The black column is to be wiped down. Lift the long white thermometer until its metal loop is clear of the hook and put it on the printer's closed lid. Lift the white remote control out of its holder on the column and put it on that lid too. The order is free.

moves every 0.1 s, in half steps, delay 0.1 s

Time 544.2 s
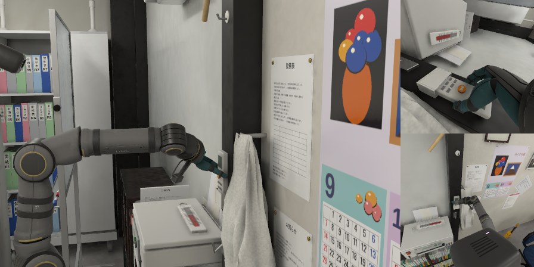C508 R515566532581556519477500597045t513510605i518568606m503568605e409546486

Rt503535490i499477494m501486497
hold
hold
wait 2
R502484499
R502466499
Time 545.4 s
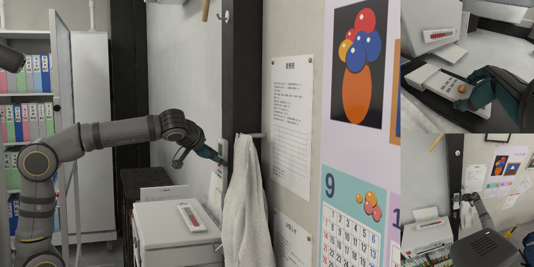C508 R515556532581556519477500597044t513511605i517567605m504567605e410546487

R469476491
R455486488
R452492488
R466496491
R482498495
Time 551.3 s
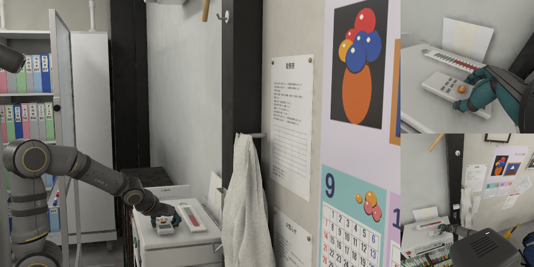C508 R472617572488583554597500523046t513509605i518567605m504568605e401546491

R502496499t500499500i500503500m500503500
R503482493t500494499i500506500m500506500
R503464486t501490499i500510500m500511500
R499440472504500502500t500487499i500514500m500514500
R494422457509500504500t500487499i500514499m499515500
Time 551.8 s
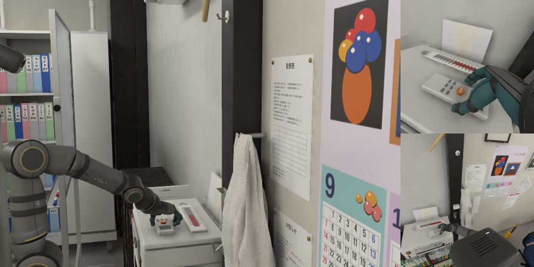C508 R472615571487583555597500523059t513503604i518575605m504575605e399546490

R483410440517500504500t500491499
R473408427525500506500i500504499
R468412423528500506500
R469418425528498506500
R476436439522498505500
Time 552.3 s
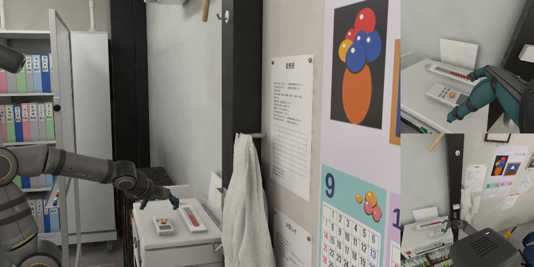C508 R468597560485575564598500522081t513490603i518589604m503589605e384550482

R482456457515498505500
R490476476
R497490488504500502500
hold
hold
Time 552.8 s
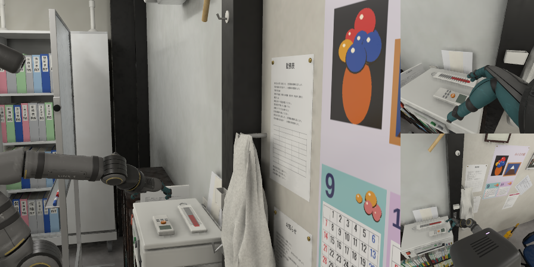C508 R464587551483567572597500523081t513490603i518589604m503590605e376554478

R503500501
hold
hold
hold
hold
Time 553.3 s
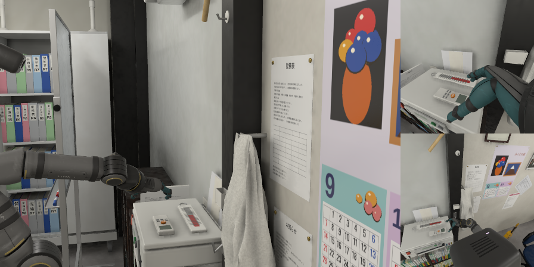C508 R464587551483567572597500523081t513490603i518589604m503590605e376554478

hold
hold
hold
hold
hold
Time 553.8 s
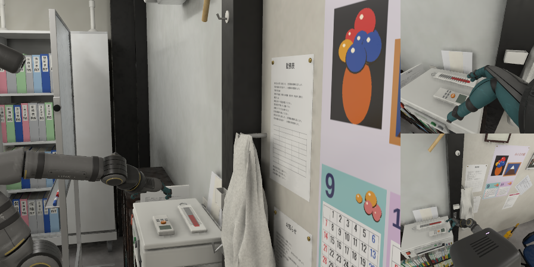C508 R464587551483567572597500523081t513490603i518589604m503590605e376554478

done
